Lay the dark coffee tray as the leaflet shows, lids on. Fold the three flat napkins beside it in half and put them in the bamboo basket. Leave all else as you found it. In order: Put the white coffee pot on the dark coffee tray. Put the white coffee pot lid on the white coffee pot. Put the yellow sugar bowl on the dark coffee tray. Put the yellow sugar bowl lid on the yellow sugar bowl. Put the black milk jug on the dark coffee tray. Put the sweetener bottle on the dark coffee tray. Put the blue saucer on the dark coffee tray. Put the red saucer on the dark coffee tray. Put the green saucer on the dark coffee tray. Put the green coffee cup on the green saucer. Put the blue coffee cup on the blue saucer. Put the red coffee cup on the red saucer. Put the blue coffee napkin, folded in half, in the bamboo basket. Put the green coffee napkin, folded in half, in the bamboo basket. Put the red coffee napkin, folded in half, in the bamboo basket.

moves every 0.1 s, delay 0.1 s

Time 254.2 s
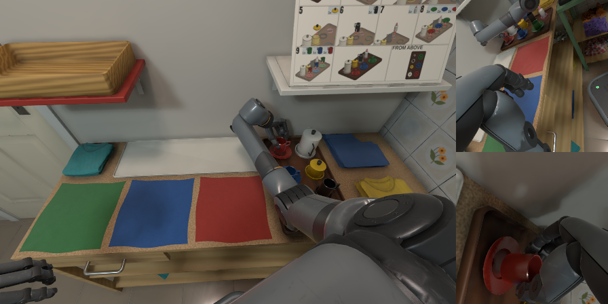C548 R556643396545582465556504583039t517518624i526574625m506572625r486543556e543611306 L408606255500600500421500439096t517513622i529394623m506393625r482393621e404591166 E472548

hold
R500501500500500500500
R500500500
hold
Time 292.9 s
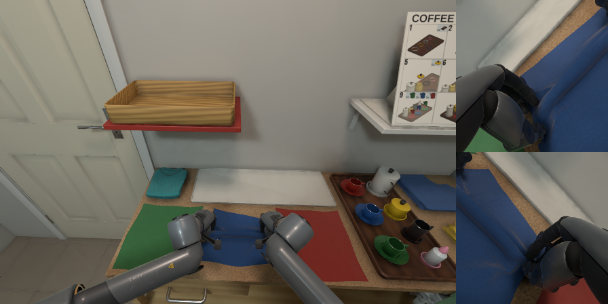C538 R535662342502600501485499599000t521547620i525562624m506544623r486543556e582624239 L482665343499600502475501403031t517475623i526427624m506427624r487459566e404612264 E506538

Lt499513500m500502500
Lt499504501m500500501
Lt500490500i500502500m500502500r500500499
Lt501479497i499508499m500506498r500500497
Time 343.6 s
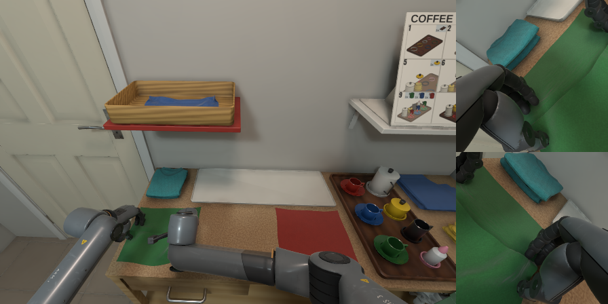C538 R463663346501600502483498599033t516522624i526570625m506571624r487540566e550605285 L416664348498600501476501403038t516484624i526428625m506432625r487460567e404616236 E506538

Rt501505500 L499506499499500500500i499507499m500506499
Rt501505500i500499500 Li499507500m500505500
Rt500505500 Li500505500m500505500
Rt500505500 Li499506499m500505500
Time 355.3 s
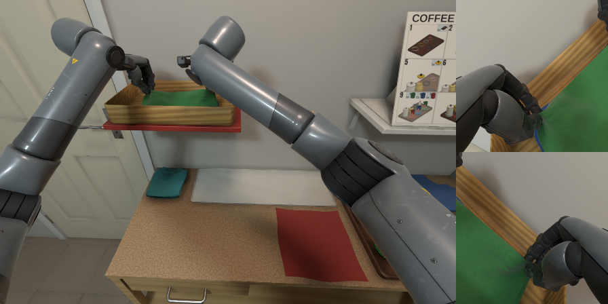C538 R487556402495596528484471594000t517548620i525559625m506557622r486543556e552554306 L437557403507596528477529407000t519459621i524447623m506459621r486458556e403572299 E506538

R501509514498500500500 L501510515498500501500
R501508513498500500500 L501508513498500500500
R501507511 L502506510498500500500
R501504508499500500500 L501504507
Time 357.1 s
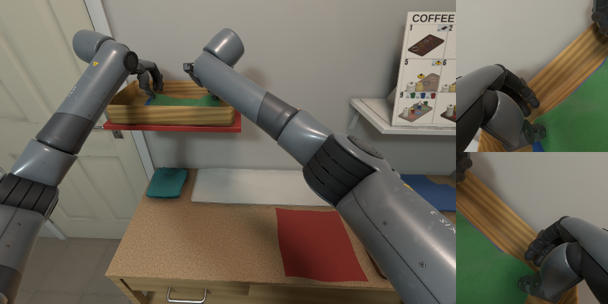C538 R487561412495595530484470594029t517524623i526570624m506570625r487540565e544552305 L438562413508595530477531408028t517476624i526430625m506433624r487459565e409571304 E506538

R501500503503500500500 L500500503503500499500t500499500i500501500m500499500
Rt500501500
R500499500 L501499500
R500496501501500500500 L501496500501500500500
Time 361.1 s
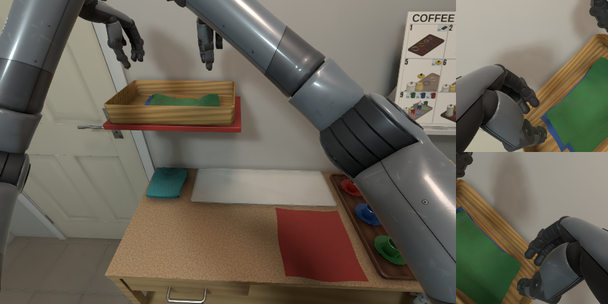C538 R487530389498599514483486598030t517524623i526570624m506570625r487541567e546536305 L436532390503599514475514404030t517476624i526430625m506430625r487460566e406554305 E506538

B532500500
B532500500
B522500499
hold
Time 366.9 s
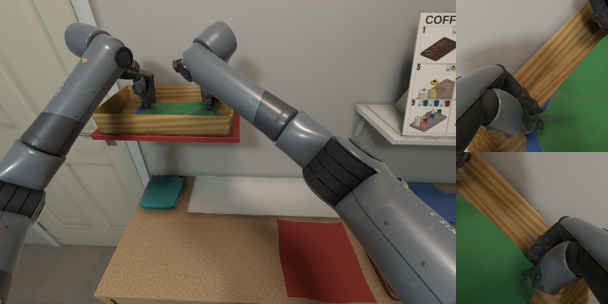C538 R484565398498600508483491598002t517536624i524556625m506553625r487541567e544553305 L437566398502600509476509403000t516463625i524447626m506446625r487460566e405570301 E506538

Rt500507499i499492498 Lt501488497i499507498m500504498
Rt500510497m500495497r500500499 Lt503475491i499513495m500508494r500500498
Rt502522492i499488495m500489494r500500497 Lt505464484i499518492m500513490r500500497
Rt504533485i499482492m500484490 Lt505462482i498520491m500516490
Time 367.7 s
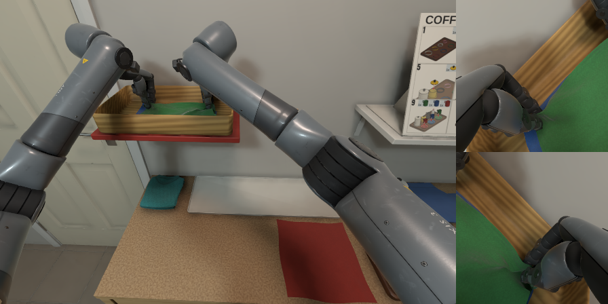C538 R484564398498600508483491598000t517537625i524552625m506550626r487541563e544553305 L437566398502600508476508403000t516461625i524447626m506449624r487460562e405570301 E506538

Ri498481492r500500497
Lr500499497
R500499500m500483490r500501497 L500498500
R500497499t505536483 L500495499r500499498
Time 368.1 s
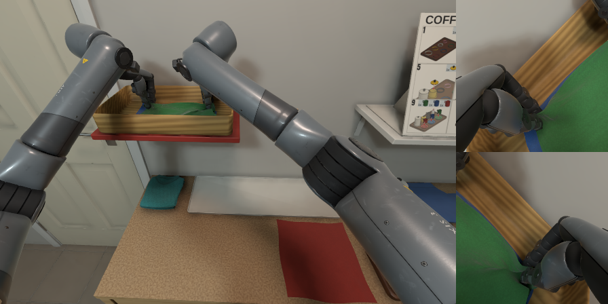C538 R484564398498600508483491598000t516537624i524551625m506549625r487541559e544553305 L437566398502600508476508403000t516461625i524447626m506449624r487459559e405570301 E506538

R500493497501500500500 L499491498500500499500r500499498
R501489495r500501499 L500488496r500499499
R501487493501500500500 L500487494501500500500r500499499
R500487492501500500500r500501499e506496501 L500487492502500500500
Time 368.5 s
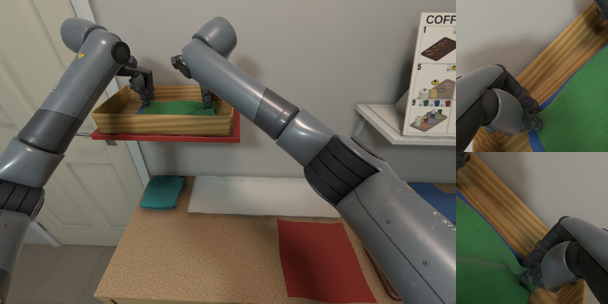C538 R484562396498600509483491598000t516537624i524551625m506549625r487542557e545552305 L436563398503600508476509403000t516461625i524447626m506449624r487458557e405569301 E506538

R500488491501500500500e508496501 L499488491502500499500
R500488491501500500500 L499488491
R500489492501500500500 L499489491501500500500
R501490494501500500500 L500490492501500500500
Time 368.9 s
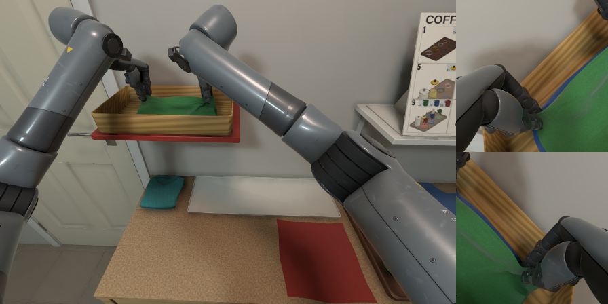C538 R484556392498599511483489598000t516537624i524551625m506549625r486543556e548551305 L436557394503599511476511404000t516461625i524447626m506449624r486457556e403568300 E506538

R500494496 L500494495
R500498498
hold
hold
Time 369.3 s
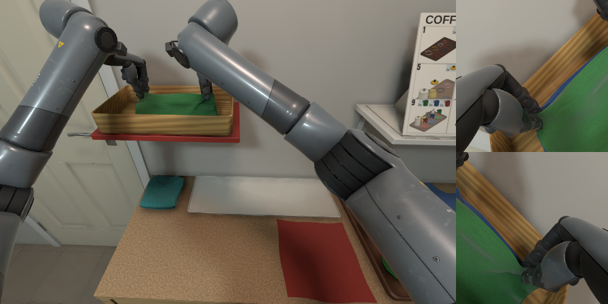C538 R484554391498599512483488598000t516537624i524551625m506549625r486543556e548550306 L436555392503599512476512404000t516461625i524447626m506449624r486457556e402568300 E506538

hold
hold
R500497497 L500497497501500500500
R500494495501500501500 L500494495
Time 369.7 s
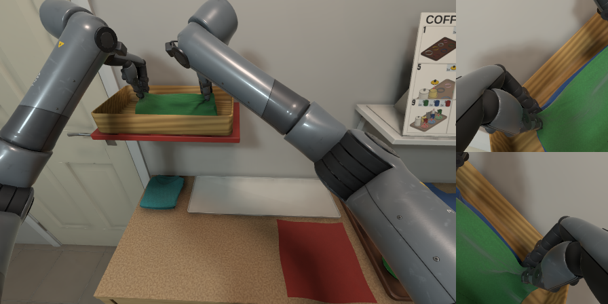C538 R484554391498599512483488598000t516537624i524551625m506549625r486543556e549550305 L436555392503599511476512404000t516461625i524447626m506449624r486457556e402568300 E506538

R500492493 L499493493
R500492493500500500500 L500492492
R500492493 L500493493
R500493494 L500494494
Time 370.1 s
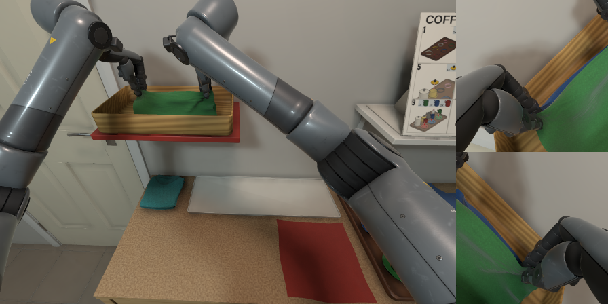C538 R484550388498599512483487598000t516537624i524551625m506549625r486543556e550550306 L436552389503599512476513404000t516461625i524447626m506449624r486457556e401567299 E506538

R500496497 L500496496
hold
hold
hold
hold
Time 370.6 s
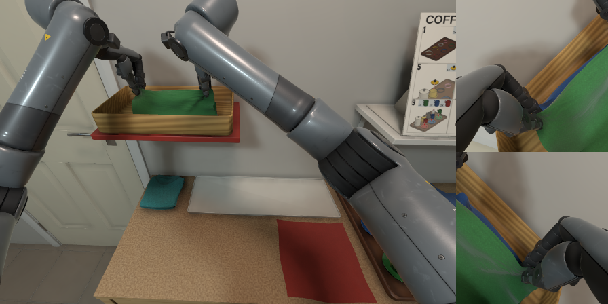C538 R484549387498599512483488598000t516537624i524551625m506549625r486543556e550550305 L436551388503599512476513404000t516461625i524447626m506449624r486457556e401567299 E506538

R500504502 L500502501
R501508506 L500504503
R501511509499500500500 L501505504
R501511510 L501505504
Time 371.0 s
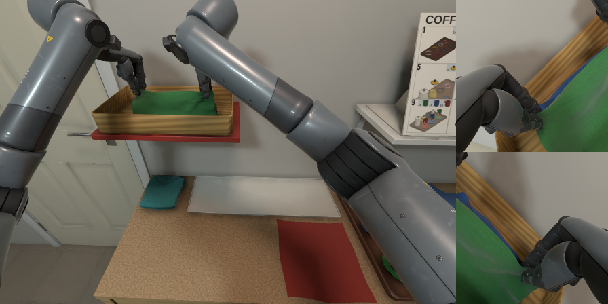C538 R484551389498599512483488598000t516537624i524551625m506549625r486543556e550550306 L436552389503599512476513404000t516461625i524447626m506449624r486457556e401567299 E506538

R500512509499500500500 L500506504
R500512508499500500500 L500506504
R500512507 L500506504
R500512507499500500500 L501506504
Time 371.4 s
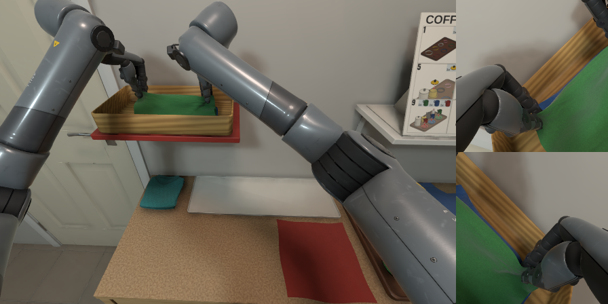C538 R484557393498599510483490598000t516537624i524551625m506549625r486543556e548551305 L436554391503599512476513404000t516461625i524447626m506449624r486457556e402568299 E506538

R501513507 L501505504
R501512506 L500504503
R500509505 L500503502
R500506503 L500502501
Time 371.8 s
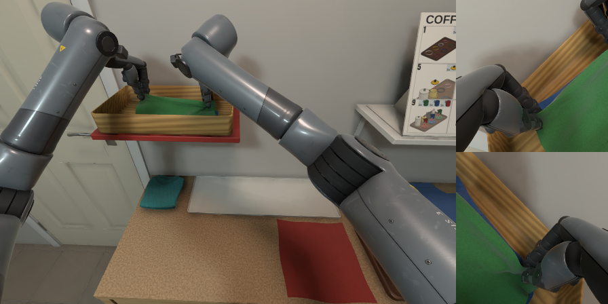C538 R484562396498600509483491598000t516537624i524551625m506549625r486543556e546552305 L436557392503599512476513404000t516461625i524447626m506449624r486457556e402569299 E506538

L500501501
R501501500
hold
hold
hold
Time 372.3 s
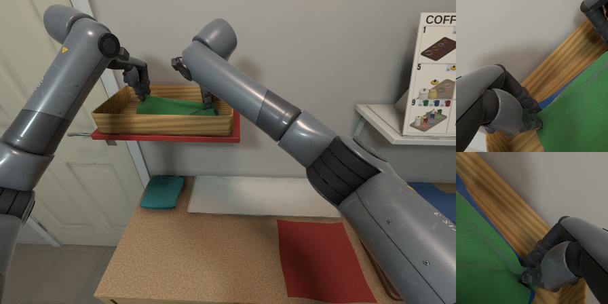C538 R484563396498600509483491598000t516537624i524551625m506549625r486543556e546553305 L436557393503599512476513404000t516461625i524447626m506449624r486457556e402569299 E506538

Rt505535484
Rt504525490i499492497m500492494r500499502
Rt502505496i501505499m500508498r500498506
Rt501490499i501515500m500516500r500499507
Rt501487500i502516500m500518500r500500507
Rt500485501i501515499m500514500r500499505
Rt500493501i501506500m500506500r500499504
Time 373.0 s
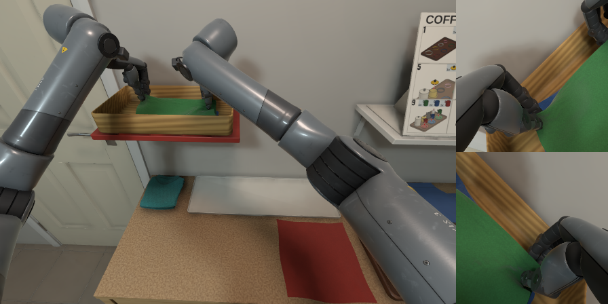C538 R484563396498600509483491598015t517531623i525562625m506563625r487541563e546553305 L436557393503599512476513404000t516461625i524447626m506449624r486457556e402569299 E506538

Rt500498500m500501500r500499502
hold
Rt500501500i500499500
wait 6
R497498500499500500500
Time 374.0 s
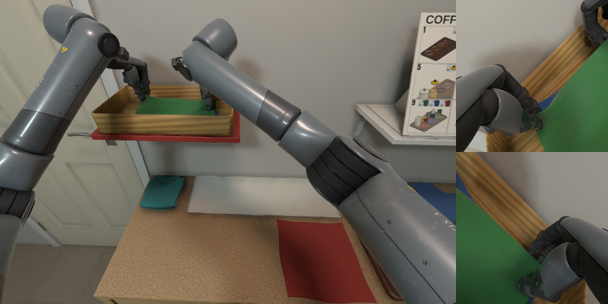C538 R484563396498600509483491598026t517525624i525568625m506568624r487540567e546553305 L436557393503599512476513404000t516461625i524447626m506449624r486457556e402569299 E506538

R494497500
R492496499
R492496499500500499500
R493496500
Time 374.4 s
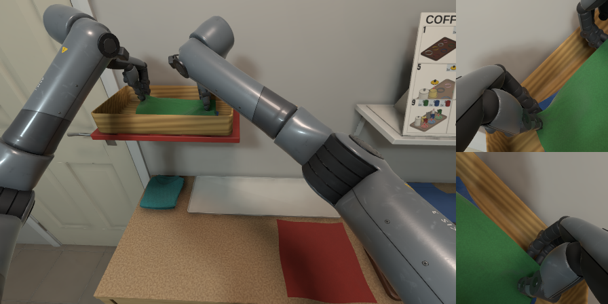C538 R482562396498600508483492598026t517525624i525568625m506568624r487540567e543551305 L436557393503599512476513404000t516461625i524447626m506449624r486457556e402569299 E506538

R494496500
hold
hold
hold
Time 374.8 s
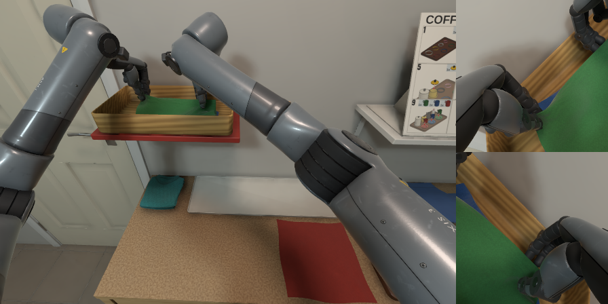C538 R480561396499600508483492598026t517525624i525568625m506568624r487540567e540549304 L436557393503599512476513404000t516461625i524447626m506449624r486457556e402569299 E506538

hold
hold
R500501498t500506500i499494500m500495500
hold
R500501498t500506500i499494500m500495500
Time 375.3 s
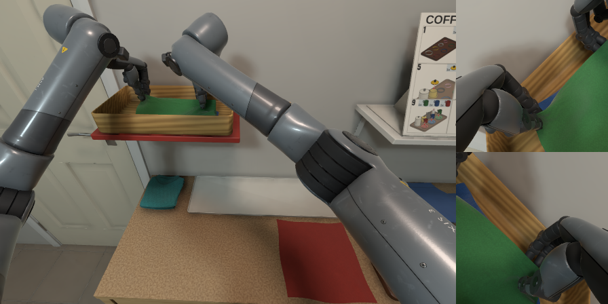C538 R480561396499600508483492598021t517528624i525565625m506566625r487540567e540549304 L436557393503599512476513404000t516461625i524447626m506449624r486457556e402569299 E506538

Rt500505500i499494500m500495500
Rt500505500i499494500m500495500
Rt500505500i499494500m500495500
Rt500506500i499493500m500495500
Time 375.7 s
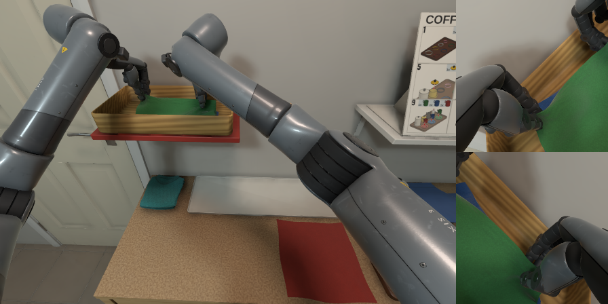C538 R480561395499600508483492598008t517534624i524558625m506560625r487540567e541550304 L436557393503599512476513404000t516461625i524447626m506449624r486457556e402569299 E506538

Rt500506500i499493500m500495500
Rt500506500i499493499m500495500
Rt500506500i499494499m500495500
Rt500508499m500495500
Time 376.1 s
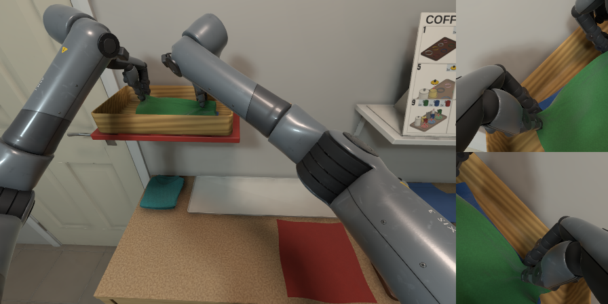C538 R480561395499600508483492598000t517538625i524553626m506554625r487540567e541550304 L436557393503599512476513404000t516461625i524447626m506449624r486457556e402569299 E506538

Rt500504499i500496499m500494500
Rt501511497i499493498m500496498
Rt503524491i499487495m500491494r500500497
Rt505535485i499482492m500487491
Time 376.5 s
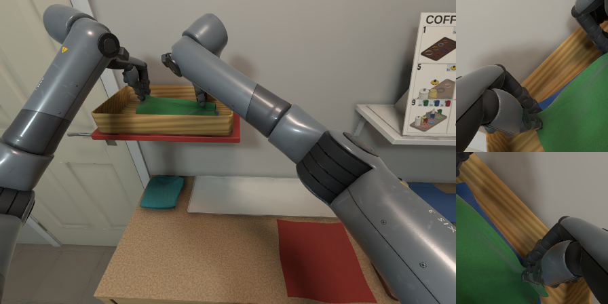C538 R480561395499600508483492598000t516539625i524552625m506551625r487540566e541550304 L436557393503599512476513404000t516461625i524447626m506449624r486457556e402569299 E506538

Rt506538482i498480491m500485490r500500497
Rr500500497
Rr500500497
Rm500484491r500500497
R500498499r500500497 L500499499
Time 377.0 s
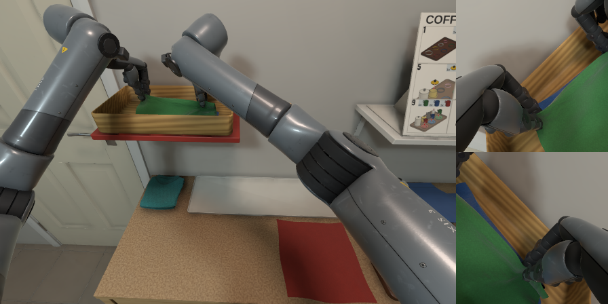C538 R480561395499600508483492598000t515541625i524552625m506552625r487540562e541550304 L436557393503599512476513404000t516461625i524447626m506449624r486457556e402569299 E506538

R500496498 L500498499
R500493497501500500500r500501497 L500497499500501501500
R500490497 L500496498
R500489496501500501500 L500495498
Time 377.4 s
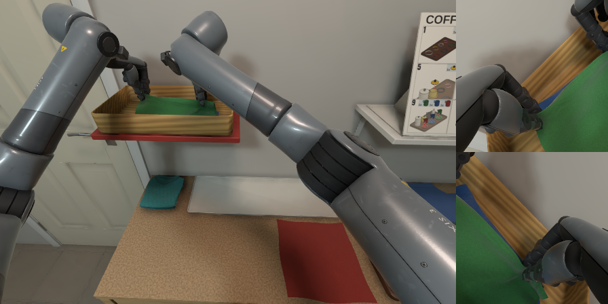C538 R480560395499600509483491598000t515541625i524552625m506552625r487540559e541549304 L436556392503599512475513404000t516461625i524447626m506449624r486457556e402568299 E506538

R500488495502500501500r500501499 L500495498
R500489494 L500495498
R500489494501500500500r500501499 L500495498
R500490494r500501499 L500496499
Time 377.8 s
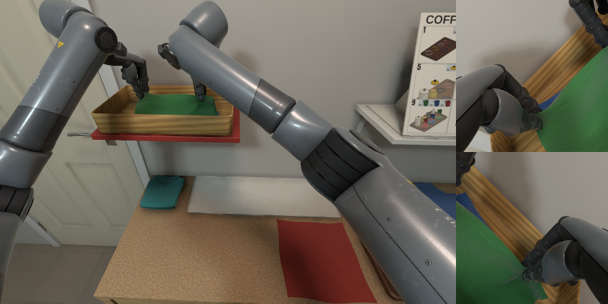C538 R479554392498599511483489598000t515540625i524552625m506552625r487542557e543549305 L436554392502599512475512404000t516461625i524447626m506449624r486457556e402567300 E506538

R500492495 L500496499
R500495497 L500498499499500500500
hold
L501500500
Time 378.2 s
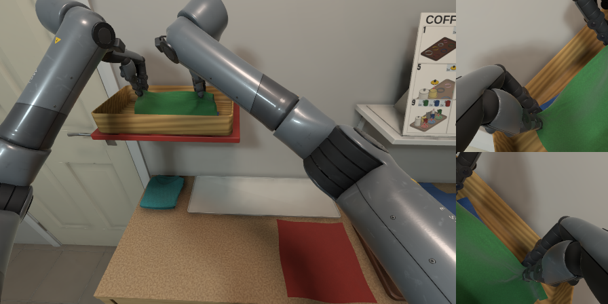C538 R480552391498599511483488598000t515540625i524552625m506552625r486543556e543548305 L436553391502599512475512404000t516461625i524447626m506449624r486457556e402567300 E506538

hold
hold
hold
R499497496 L500497496
R499494492 L500494492
